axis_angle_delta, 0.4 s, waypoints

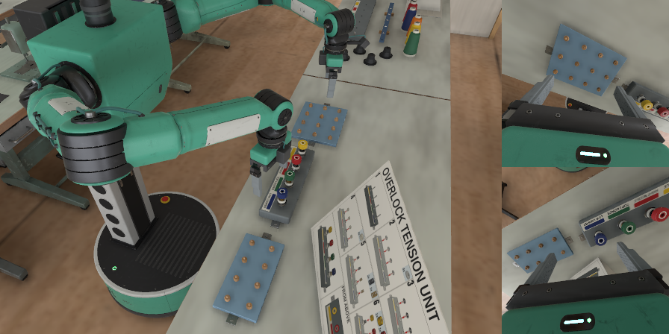R 589 -130 168, 1 0 -100, 23 97 0, 110. L 627 346 169, 0 0 -100, 27 -96 0, 110. Base. Camera 799 -753 848, -28 66 -70, 93 37 -2

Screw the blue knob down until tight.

right position: -1.6 -2.6 1.7; rotation: -0.35 0.94 -0.01 0.6
left position: 0.0 0.0 0.0; rotation: 1.00 0.00 -0.06 0.1
base: 0.0 0.0 0.0
